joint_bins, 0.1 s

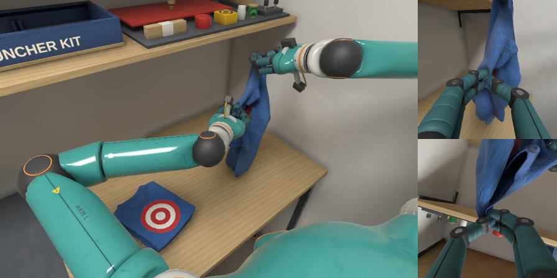R joints 136 75 -80 125 -121 69 149, 544 -103 473, 92 20 -35, -32 89 -32, 0, tips 0 6 141, 12 8 144, -12 9 145. L joints 100 59 -67 134 -159 59 -9, 505 -41 338, 75 -62 -20, -64 -77 -1, 0, tips 0 5 146, 12 -5 147, -12 -6 147. Torso joints 442. Base. Camera -33 229 738, 72 -25 -65, -30 -95 3

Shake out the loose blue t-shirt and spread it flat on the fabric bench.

128 128 128 128 128 128 128 0 128 128 128 128 128 128 128 128 128 132 132 131 132 134 139 129 0 128 128 128 128 128 128 128 128 128 128 128 128 128
